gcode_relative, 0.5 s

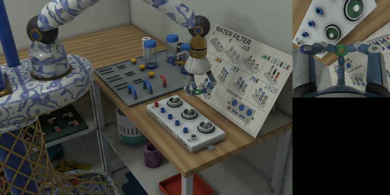R 501 -351 115, -1 1 -100, 95 30 0, 30, tips 0 -24 133, 20 11 133, -20 12 132. Base. Camera -135 -1278 782, 36 77 -52, 89 -45 -6

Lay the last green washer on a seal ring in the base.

G91 G1 X-28.5 Y-93.3 Z-29.2 A0.0 B0.0 C0.0 S15.8
